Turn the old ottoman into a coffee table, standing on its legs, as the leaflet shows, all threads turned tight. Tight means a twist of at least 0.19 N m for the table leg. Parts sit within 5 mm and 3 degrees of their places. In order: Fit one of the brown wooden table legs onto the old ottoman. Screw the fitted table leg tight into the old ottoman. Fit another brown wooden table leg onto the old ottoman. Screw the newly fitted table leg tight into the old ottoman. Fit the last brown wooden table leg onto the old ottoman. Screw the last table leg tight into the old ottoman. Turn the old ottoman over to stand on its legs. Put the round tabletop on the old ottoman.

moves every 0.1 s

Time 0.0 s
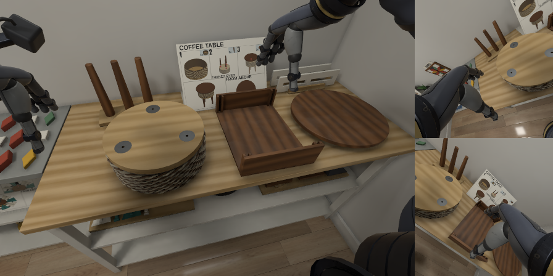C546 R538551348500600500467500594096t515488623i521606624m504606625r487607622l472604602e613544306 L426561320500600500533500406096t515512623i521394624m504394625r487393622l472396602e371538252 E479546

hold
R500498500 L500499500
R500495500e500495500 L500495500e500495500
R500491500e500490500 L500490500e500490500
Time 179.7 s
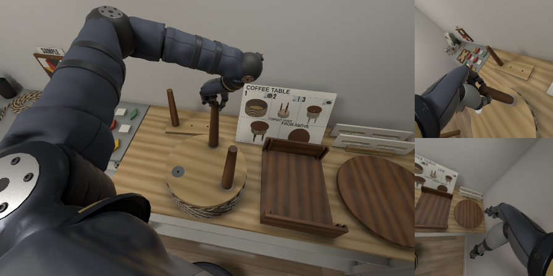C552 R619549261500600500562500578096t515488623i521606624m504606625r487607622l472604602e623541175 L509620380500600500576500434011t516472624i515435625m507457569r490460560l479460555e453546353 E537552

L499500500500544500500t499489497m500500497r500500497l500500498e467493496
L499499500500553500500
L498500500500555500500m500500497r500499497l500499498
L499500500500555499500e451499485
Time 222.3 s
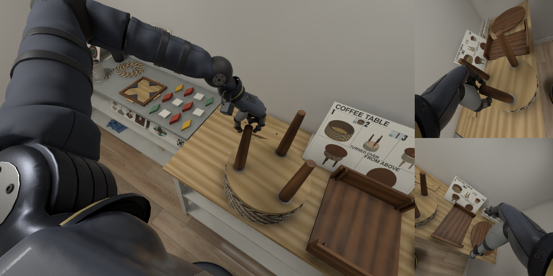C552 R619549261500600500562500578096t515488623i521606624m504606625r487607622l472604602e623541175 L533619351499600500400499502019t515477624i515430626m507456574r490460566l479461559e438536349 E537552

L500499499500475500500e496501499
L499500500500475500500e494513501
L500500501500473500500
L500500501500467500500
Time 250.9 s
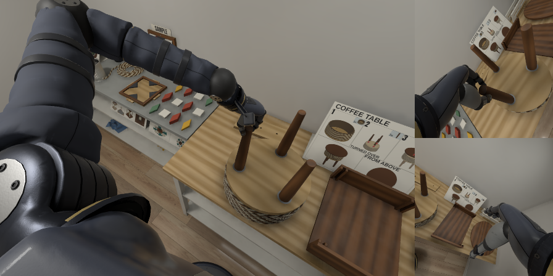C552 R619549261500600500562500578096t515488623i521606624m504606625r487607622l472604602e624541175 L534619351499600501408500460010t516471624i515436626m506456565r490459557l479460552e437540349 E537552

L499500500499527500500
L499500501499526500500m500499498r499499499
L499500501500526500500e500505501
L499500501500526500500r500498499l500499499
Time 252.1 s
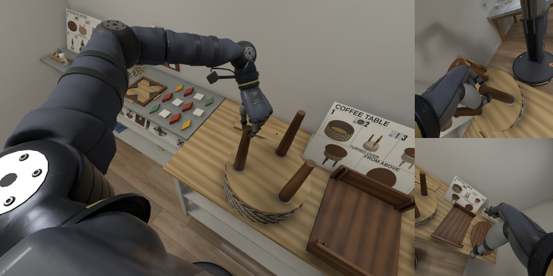C552 R619549261500600500562500578096t515488623i521606624m504606625r487607622l472604602e623541175 L533620351501600501467500594010t516471624i515436626m506455562r490457556l478458551e454552353 E537552

L499500501500552501500e549502500
L499500501500551501500
L500500501500551501500e544498495
L500500501500550501500
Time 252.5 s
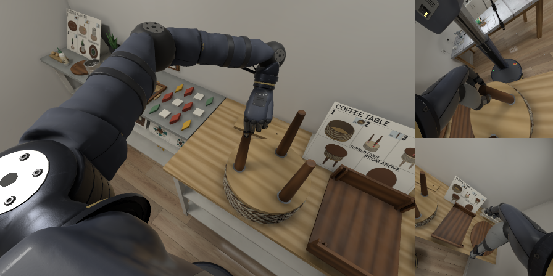C552 R619549261500600500562500578096t515488623i521606624m504606625r487607622l472604602e623541175 L533620351502600500541499591010t515471624i515436626m506455562r490457556l478458551e473553352 E537552

L500500501500544502500
L500500501501535502500e522494494
L500499501501521501500
hold
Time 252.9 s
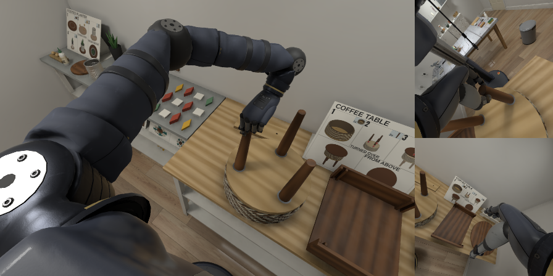C552 R619549261500600500562500578096t515488623i521606624m504606625r487607622l472604602e623541175 L533619351501600500574499567010t515471624i515436626m506455562r490457556l478458551e482551350 E537552

hold
hold
L500500501500498500500t501473490i505529488
L500500501500495500500t500489497i502512497
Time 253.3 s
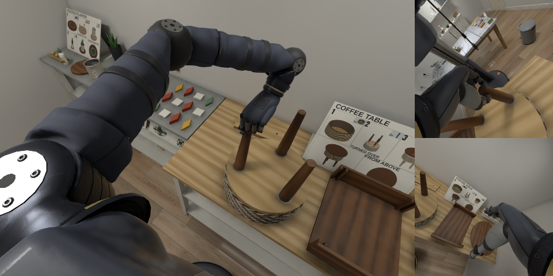C552 R619548261500600500562500578096t515488623i521606624m504606625r487607622l472604602e623541175 L533619351501600500574500567011t514471624i516436626m506455562r490457556l478458551e482551349 E537552

L500499501500491501500t500501500i499500500
L500500501500485501500t501502500i499498500
L500500501500469500500t501503500i499497500
L500500500500454500500t501504500i500497500e470502507
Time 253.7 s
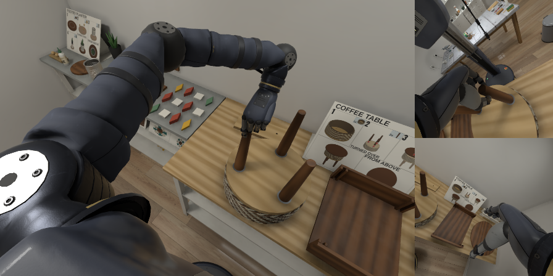C552 R619549261500600500562500578096t515488623i521606624m504606625r487607622l472604602e623541175 L533619351500600500547500588016t514474624i515431626m506455562r490457556l478458551e478552350 E537552

L499500500500446500500t501504500i500496499m500501505r500501502l500501501
L499499500500445500500m500501506r500502506l501502505e454499506
L499499499500445499500t500501500i500499499m500500506r500501505l500501504
L500499499500445499500m500500506r500501503l501501506e448497500
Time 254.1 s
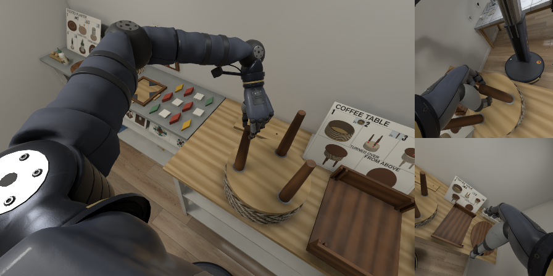C552 R619549261500600500562500578096t515488623i521606624m504606625r487607622l472604602e623541175 L534620351500600501468499595020t515477624i515429625m506456569r490459561l478460555e460553353 E537552

L500499499499445499500i500501500m500500505r500500502
Re500500500 L500499499499446499500m500500502r500500502l501501504e454489494
L500500499500450499500m500500502r500500502l500500502
L500499499500455500500r500500502
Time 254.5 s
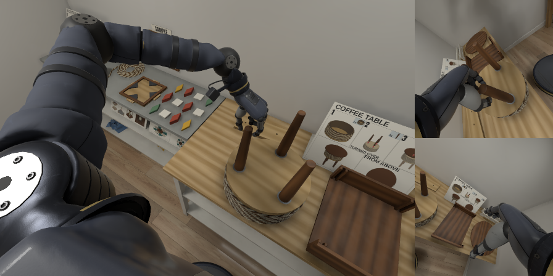C552 R619549261500600500562500578096t515488623i521606624m504606625r487607622l472604602e624541175 L534620351499600501411499546019t515477624i515429625m506456572r490459563l478461559e442549351 E537552

L500499499500460500500r500500502e485476494
L500500499500467499500m500500501r500500502
L500500499500472499500
L500500499500474500500r500501501e501487498
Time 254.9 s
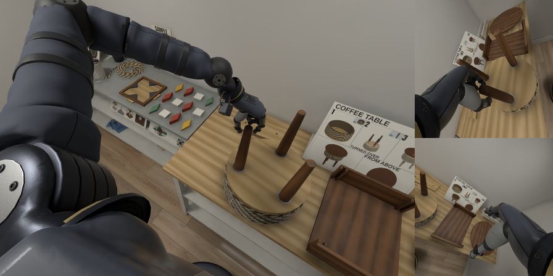C552 R619549261500600500562500578096t515488623i521606624m504606625r487607622l472604602e623541175 L533620351500600500400500505019t515477624i515429625m507456574r490459565l478461559e437539349 E537552

L500499499500474500500
L500500500500472500500
L500500500500471500500
L500500501500470500500
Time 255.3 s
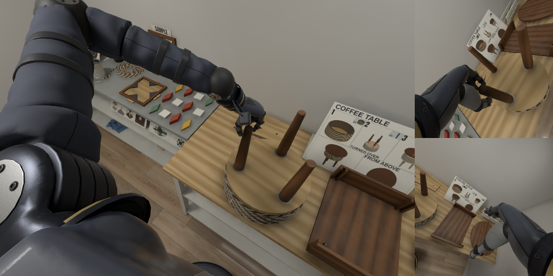C552 R619549261500600500562500578096t515488623i521606624m504606625r487607622l472604602e624541175 L533620351499600500408499460019t515477624i515429625m507456574r490460566l478461559e437539349 E537552

L501499501500465500500
L501500501500456500500e523507507
L501500500500449500500
L501500500501446500500e548502507
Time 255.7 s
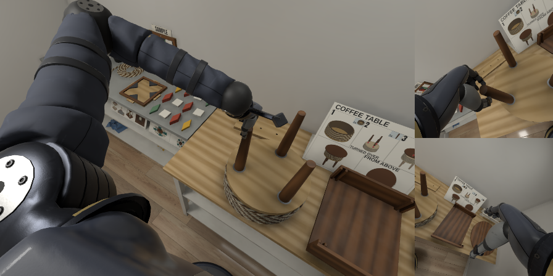C552 R619549261500600500562500578096t515488623i521606624m504606625r487607622l472604602e624541175 L533620351500600499453499412019t515477624i515429625m507456574r490460566l478461559e446543351 E537552

L501500499501445501500
L501500500500445501500e554504501
L500500500500449501500
L499500499500458501500
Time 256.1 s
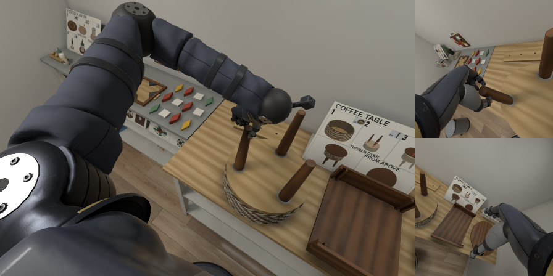C552 R619549261500600500562500578096t515488623i521606624m504606625r487607622l472604602e623541175 L533619351501600500520500402019t515477624i515429625m507456574r490460566l478461559e466544352 E537552

L499500499500471501500
L499501499499486501500
hold
hold
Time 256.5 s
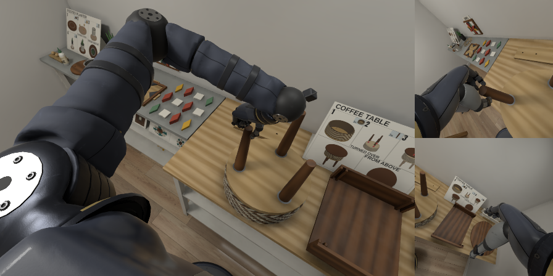C552 R619549261500600500562500578096t515488623i521606624m504606625r487607622l472604602e624541175 L533619351500600500545500411019t515477624i515429625m507456574r490460566l478461559e472547351 E537552

L500500500500500500500
Lt500493500i500507500
Lt500489500i500511500
L500500500500501500500t500489500i501511500
L500500500501503500500t500499499i500501499
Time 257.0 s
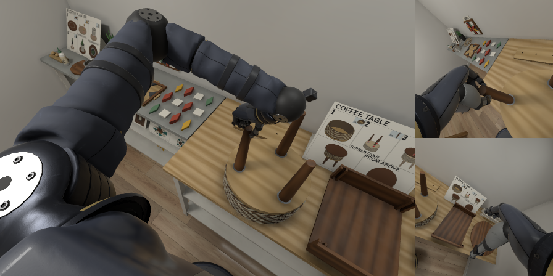C552 R619549261500600500562500578096t515488623i521606624m504606625r487607622l472604602e623541175 L534619351500600500544500410012t515473625i515434626m507456574r490460566l478461559e472547351 E537552

L499500500500504500500t501495498i501505498m500500498r500499498l501500498
L499500500500505500500t501493497i501506497m500500497r500500497
L500500500500506500500t500490498i501510498l501499497
L500500500500507500500t500490498m500500497r500500497
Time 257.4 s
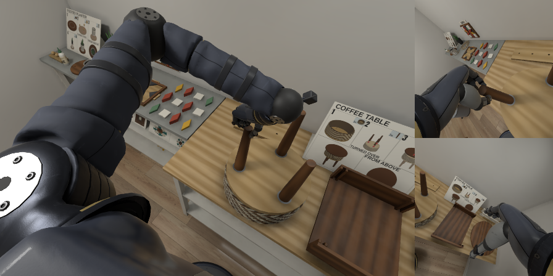C552 R619549261500600500562500578096t515488623i521606624m504606625r487607622l472604602e623541175 L534619351500600500538500407012t516473624i515435625m507456571r490460563l479460557e471546351 E537552

L500499500500517500500m500500497r500500497l501500498e488492501
L500500500500535500500m500500497l500500498
L499500501500549500500m500500497r500500497l500500498
L498500500500554500500e451493499
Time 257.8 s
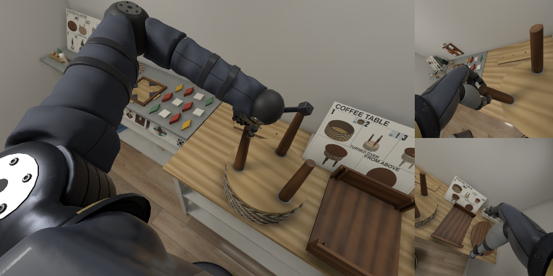C552 R619549261500600500562500578096t515488623i521606624m504606625r487607622l472604602e623541175 L533619351499600500492500400012t516472624i515435626m507456568r490460560l479460554e460544353 E537552

L499500500500555499500t499491498m500500497r500499497l500499498
L499500500500555499500e449495493
L499500500500551500500t498491498m500500497r500499498l500499498
L499500500499544500500e473490493
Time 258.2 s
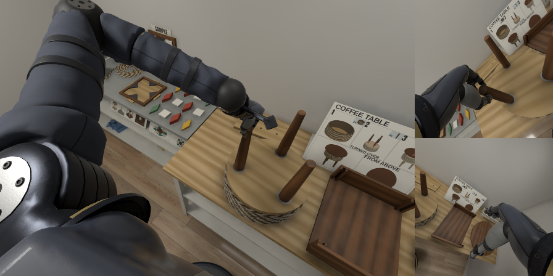C552 R619549261500600500562500578096t515488623i521606624m504606625r487607622l472604602e624541175 L534620351499600501423500436011t517472624i515435626m507456565r490459558l478459552e441541350 E537552

L499501500499538499500e486485494
L499500501499533499500t498492498i502510497m500499499r500499499
L499500501499529500500
L500500502500525500500e502498500
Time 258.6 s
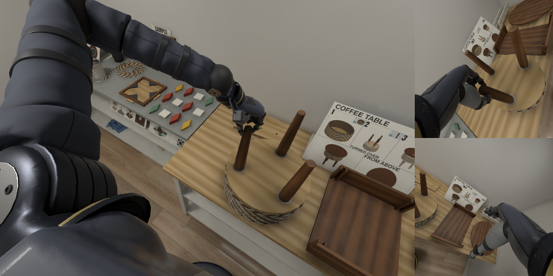C552 R619549261500600500562500578096t515488623i521606624m504606625r487607622l472604602e623541175 L533620351500600500402500482012t516472624i515434626m507455563r490458557l478459551e438535349 E537552

L500500502500524500500t498492498r499499499e497514502
L499500501499524500500e492524502
L499500501499527500500
L500500501499531500500
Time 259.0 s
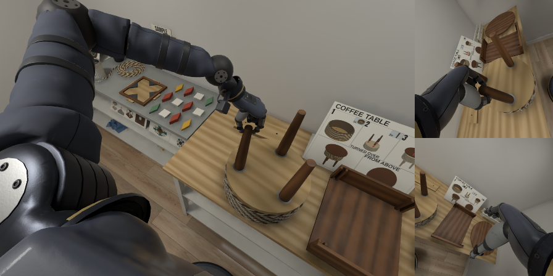C552 R619548261500600500562500578096t515488623i521606624m504606625r487607622l472604602e624541175 L533619351500600501402499519012t516472624i515434625m507455563r490458556l478459551e437542350 E537552

L500500501499534499500
L500500501499540500500
L500500500499548501500e535515508
L500500499499554500500t498494498i501510497r500499500
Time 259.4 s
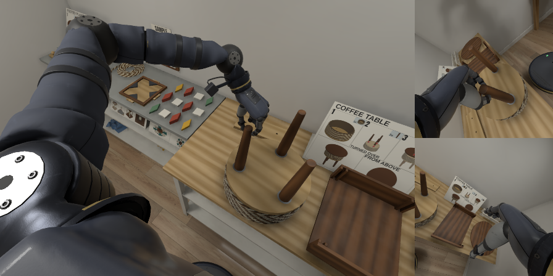C552 R619549261500600500562500578096t515488623i521606624m504606625r487607622l472604602e623541175 L534619351500600501429499571011t515471624i515434626m507455563r489458556l478459551e446550352 E537552

L499500499499555500500t499493498i502511497e549508505
L499500499500555500500t499496499i502508498
L498500499500555500500t499497500i501507499m500500502r500500501l501500501e551500499
L498500500500555501500t500498500i501506499m500501503r500501502l501501502
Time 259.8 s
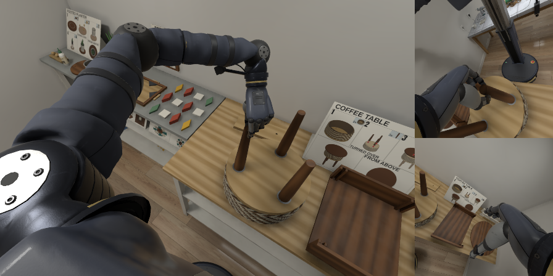C552 R619549261500600500562500578096t515488623i521606624m504606625r487607622l472604602e623541175 L533620351501600500503500600012t514472624i515434625m507455563r490457556l478459552e466553352 E537552

L499500501501555501500m500501504r500501503e544497494
L500500500500549501500t500495499i501507498
L500500500500540501500i501508498m500500501
L500500500500526500500t500493498i501509498m500500499r500500499e514495496
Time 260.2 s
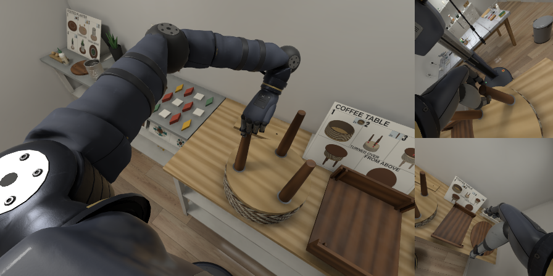C552 R619549261500600500562500578096t515488623i521606624m504606625r487607622l472604602e623541175 L533620351500600499568501573012t514472625i515434625m507456567r490458559l479460553e481553350 E537552

L500500501501511500500m500499498l500499499
Lt500494498i502507498
hold
L499500501500500500500t500495499
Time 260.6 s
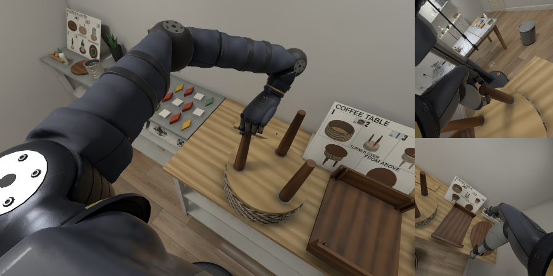C552 R619549261500600500562500578096t515488623i521606624m504606625r487607622l472604602e624541175 L534619351500600500575500566012t514472624i515434625m507455565r490458558l478459553e483551349 E537552

L500500500503501502500t500497500i500504500
L500501500507501506500t501500500i499500500
L501502500513502512500t500501500i499498500
L501504499518503517500t501503500i500497500e530495489
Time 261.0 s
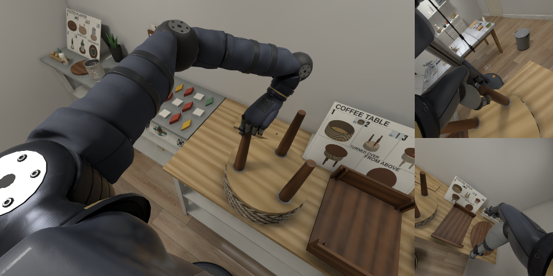C552 R619549261500600500562500578096t515488623i521606624m504606625r487607622l472604602e624541175 L533620351491599510576500565014t514473624i515433626m507455565r490458558l478459553e487550348 E537552

L502505498523503520500t500504500i500496500e540490483
L502505498527504522500t500508500i500492500m500500502r500500502l500500502e544493478
L502504498527504521500t500507500m500501505r500500503l500500503e541502477
L502503497523503518500t501505500m499500506r500500504l501502505
